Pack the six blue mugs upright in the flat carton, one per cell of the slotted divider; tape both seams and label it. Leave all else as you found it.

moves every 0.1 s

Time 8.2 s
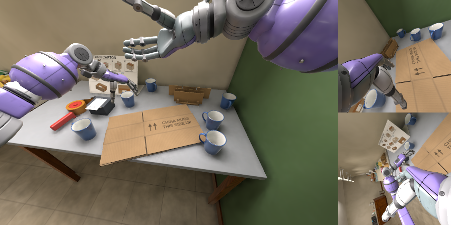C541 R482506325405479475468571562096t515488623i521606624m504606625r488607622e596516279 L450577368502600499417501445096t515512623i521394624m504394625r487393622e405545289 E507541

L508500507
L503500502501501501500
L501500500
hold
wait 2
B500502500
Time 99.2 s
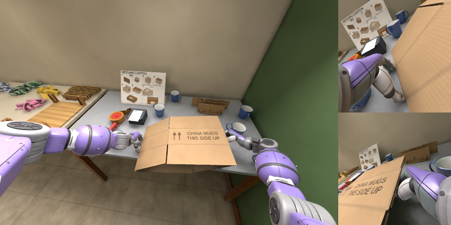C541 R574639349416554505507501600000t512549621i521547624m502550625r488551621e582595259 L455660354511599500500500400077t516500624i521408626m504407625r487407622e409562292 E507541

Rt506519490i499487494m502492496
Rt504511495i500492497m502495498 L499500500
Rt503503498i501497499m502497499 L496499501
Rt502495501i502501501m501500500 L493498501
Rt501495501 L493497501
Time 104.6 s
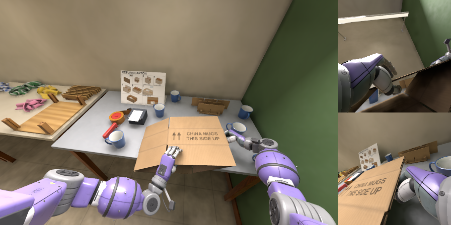C541 R574639348416554505507501600000t513542622i522550626m504550625r488551621e582595259 L516633321557543570497586450032t515477624i521430625m504430625r487430622e425594275 E507541

Lt500496500i500505500m500505500r500506500
Lt500496500i500505500m500505500r500506500
Lt500496500i500505500m500505500r500506500
Rt500501500 Lt500501500i500505500m500505500r500506500
Li500505500m500505500r501500499
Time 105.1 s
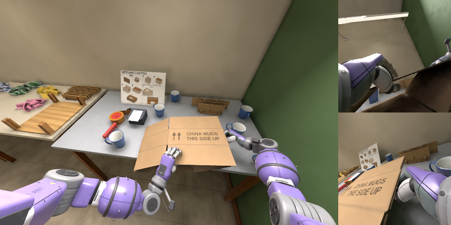C541 R574639348416554505507501600000t513542622i522550626m504550625r488551621e582595259 L516633321557543570497586450020t515473624i521437625m504437626r487437622e425594275 E507541

Li500505500m500506500
Ri500498499 Li500505500m500501500
Rt500501500 Li500505500
L500500500500500500500i500505500m500500499
Lt500498500i500502500m500502499r500499500
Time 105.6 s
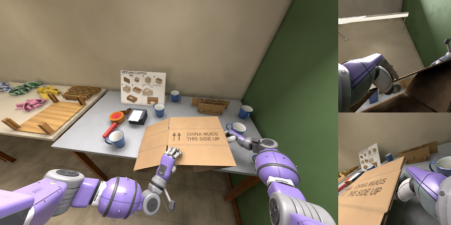C541 R574639348416554505507501600000t513542622i522548625m504550625r488551621e582595259 L516633321557542570497587450018t515475624i521445626m504440626r488437621e425594275 E507541

Lt501484496i499507497m500506498r500501500
Lt502471490i499514493m500509496r500503499
Ri500501501 Lt504465486i499520490m501511495r500504499
L500501500t503477490i499520489m501511494r500504499
Lt502481492i499520490m501513494r500502500
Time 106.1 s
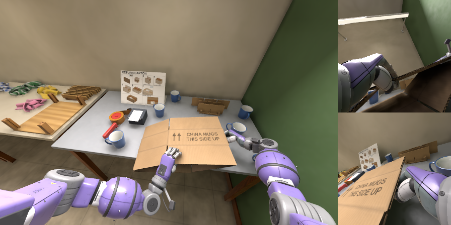C541 R574639348416554505507501600000t513542622i522549625m504550625r488551621e582595259 L516633321557542570497587451002t516462621i520447625m504443625r488439620e426594275 E507541

Lt503480491i500521490r500502500
Lt502481492i499519491
Lt501487495i499515493m500509496
hold
Lm500508496
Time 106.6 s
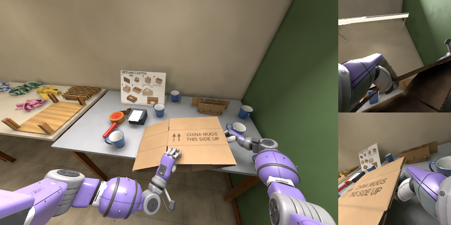C541 R574639348416554505507501600000t513543622i522550626m504550625r488551621e582596259 L516633321557542571498587451002t515463622i517448624m504445624r488442620e426595275 E507541

Lt503482493i502517492m500508496r500501500
Lt504479491i502519491m500509495
R503499500500500496500t500498500i501501500m500501500r500503501 Lt504476490i501520490m500510495r500502500
R509497500499500488500t499488502i501510502m499512502r499512501 Lt503474489i499521490m501512495
R513496499499500483500t499477502i501521502m500525503r500517501 L500499499t502481493i498516492m501509496
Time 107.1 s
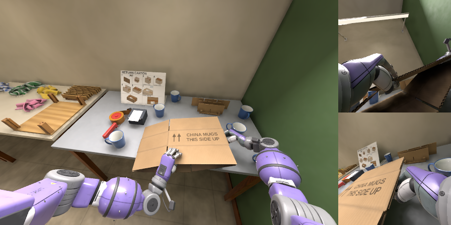C541 R576639348421561505507501600000t513540623i523552626m503553626r488555622e583596257 L516633321557542571498587451001t516463622i521449625m504446624r488444620e426595275 E507541

R513496499499500481500t500476501i500521501m501523500r500519500 Lt501484494i498515493m501508496
R512497499499500481500i500520499m501514498r501512499 L501499500
R512496500499499481500t501493500i499515497r500510499 Lt501483494i496513494
R513494498499499481500t501498500i498510496 L501498500t501478492i493513494m501507497r500501500
R515487495499500481500t501500500i497505497 L500497500t503475490i495515492m501508496
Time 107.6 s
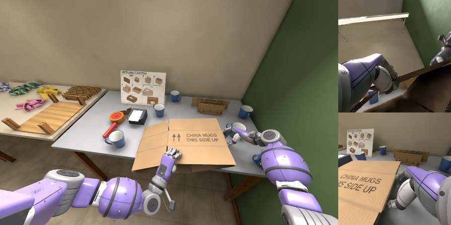C541 R584638348446584503506501600047t513516624i522581624m504576625r488576621e587596252 L516633321557542570497587450000t513464623i519451624m504447624r488444620e425594275 E507541

R516482492499500481500i498501499e509499489 L499495500t506472487i500519490m500509495r500502500
R515479491499500483500t501501500i500497501 L500494501499500500500t506475489i500517491
R512474488501500487500t502501501i501495502 L501493503497500500500t506477491i499516493m500509497e497495506
R507468482502500492500i501495502 L503492505494500501500t506478492i499515494m501508497
R503463479503500496500t501500500 L504490505491500501500t507474489i499517492m501509496r500502499
